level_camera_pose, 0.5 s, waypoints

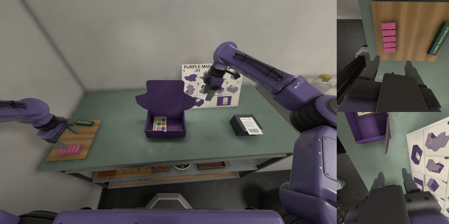R 209 391 467, -7 100 0, 0 0 100, 51. L -484 504 264, 1 100 0, 11 0 99, 72. Base. Head 0 49. Camera 1456, 0 75 66, 100 0 0
R552598367493600500500500600051 L379626316501600500511500599072 B500500500 E500500

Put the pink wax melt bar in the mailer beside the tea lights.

L368639312500600500490500599072
